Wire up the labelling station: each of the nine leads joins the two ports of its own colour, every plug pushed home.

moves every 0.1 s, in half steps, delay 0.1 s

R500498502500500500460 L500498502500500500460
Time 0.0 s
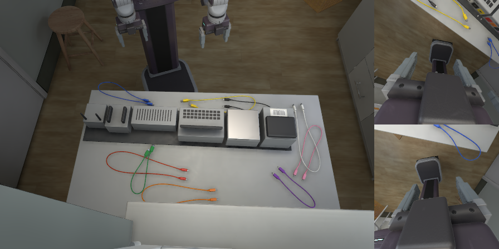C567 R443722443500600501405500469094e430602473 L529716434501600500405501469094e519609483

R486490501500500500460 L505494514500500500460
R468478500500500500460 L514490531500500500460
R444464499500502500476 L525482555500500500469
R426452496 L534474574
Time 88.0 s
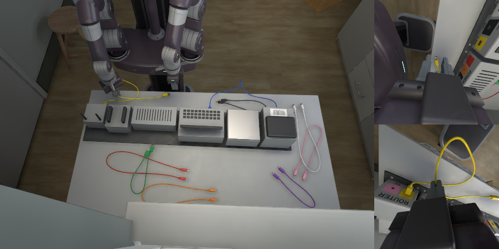C567 R413777407500600500580500560003e411659442 L484766413502600500497500400028e503655454

L490500500500498502500
hold
hold
hold
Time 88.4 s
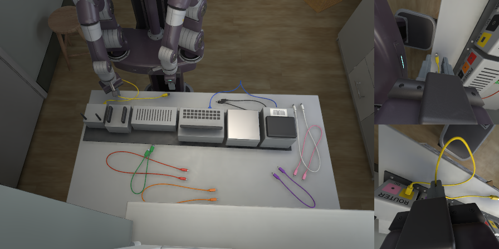C567 R413777407500600500580500560003e411659442 L482767414501600500499500400028e502656453

hold
hold
R502498502 L502498498
hold
L502500500
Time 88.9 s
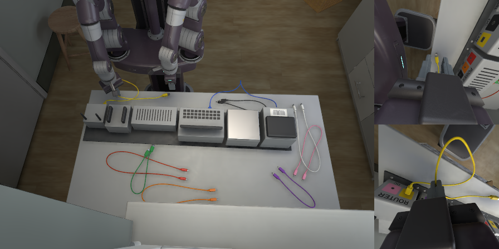C567 R413777408500600500580500560003e412659442 L482767413500600500499500400028e502656453

hold
hold
L494512500500492500496
L488526499500484500500
R500500500 L482538499500476500500
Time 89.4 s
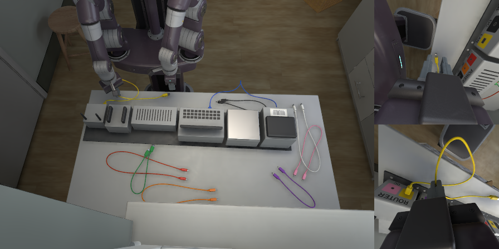C567 R413777408500600500580500560003e412659442 L481770413501600500505500400024e500656449

L478544497500472500500
L480546497498472500500
L484542499498474500500
L488538499500484502500
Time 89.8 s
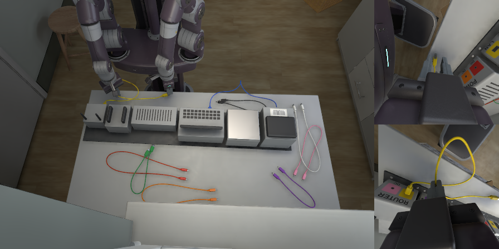C567 R413777407500600500580500560003e412659442 L476779413501600500525500403024e493660439

L494534500500494502500
L498530500
L500524500
L502514502
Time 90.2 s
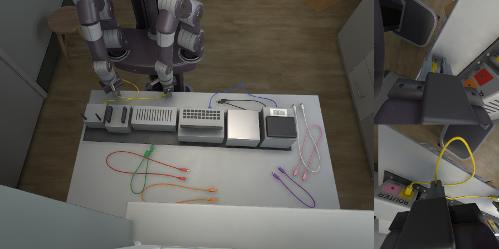C567 R413777407500600500580500560003e412659442 L475786412500600501527501404024e489664433

hold
hold
hold
L500498500500500500476
hold
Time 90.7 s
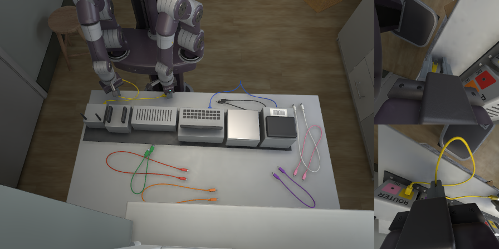C567 R413777407500600500580500560003e412659442 L476787412500600501527501404024e489664433

hold
L500500502
hold
hold
hold
